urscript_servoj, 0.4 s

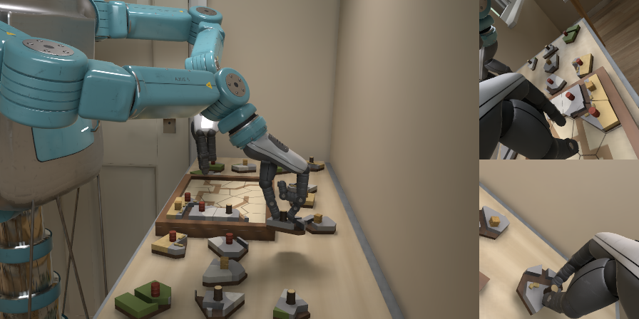R joints 76 23 -86 84 41 -65 62, 581 -75 94, 0 0 -100, 99 13 0, 1, tips 15 36 125, 16 60 125, 7 44 69. L joints 95 48 -114 124 62 -36 25, 384 99 112, 0 0 -100, -45 89 0, 12, tips 14 -28 125, 15 -65 125, 6 -44 74. Torso joints 373. Base. Camera 691 -848 377, -23 94 -24, 97 24 2
servoj([1.3191, 0.4040, -1.4931, 1.4708, 0.7093, -1.1360, 1.0862]) # right
rq_move(252) # right
set_thumb([0.015, 0.036, 0.125]) # right
set_index([0.016, 0.060, 0.125]) # right
set_middle([0.007, 0.044, 0.069]) # right
servoj([1.6660, 0.8427, -1.9832, 2.1696, 1.0751, -0.6243, 0.4321]) # left
rq_move(224) # left
set_thumb([0.014, -0.028, 0.125]) # left
set_index([0.015, -0.065, 0.125]) # left
set_middle([0.006, -0.044, 0.074]) # left
set_torso([0.373])
set_base([0.000, 0.000, 0.0000])

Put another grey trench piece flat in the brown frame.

servoj([1.3273, 0.4038, -1.4870, 1.4948, 0.7093, -1.1664, 1.1040]) # right
rq_move(254) # right
set_thumb([0.015, 0.038, 0.124]) # right
set_index([0.016, 0.058, 0.125]) # right
servoj([1.6679, 0.8563, -1.9854, 2.1704, 1.0787, -0.6221, 0.4261]) # left
rq_move(222) # left
set_thumb([0.015, -0.028, 0.125]) # left
set_base([0.000, 0.000, 0.0004])
